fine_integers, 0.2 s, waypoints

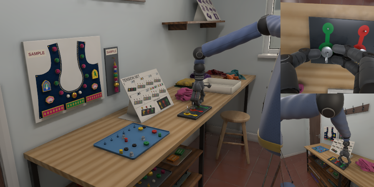R 731 -636 31, 0 0 -100, -3 100 0, 25, tips 0 -26 158, 15 21 160, -15 21 160. Camera 3 915 581, 61 -75 -26, -78 -62 -4
73078,-63611,3112,-415,31412,6,2464,0,-2643,15838,1517,2053,16046,-1517,2089,16042

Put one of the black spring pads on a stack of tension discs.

73045,-63631,3155,-410,31410,4,2958,0,-2671,15842,1517,2556,16040,-1517,2518,16042
